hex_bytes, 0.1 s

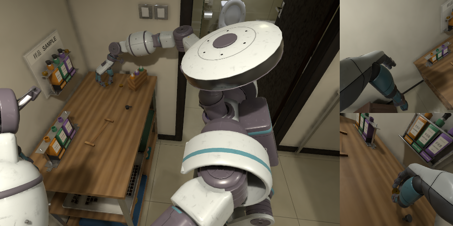R -429 862 1159, 0 100 0, -91 0 -41, 17, tips 22 42 151, 34 80 154, 8 79 153. L -404 455 276, 0 100 0, 98 0 -20, 119, tips 21 14 152, 30 -130 154, 6 -130 154. Base. Camera 1761, 1 70 71, 100 -1 0

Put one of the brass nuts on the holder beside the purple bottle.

8AE8AB790800800800FB4800800800800800800800800800800800800800800800000800800800800800800800800800800800800
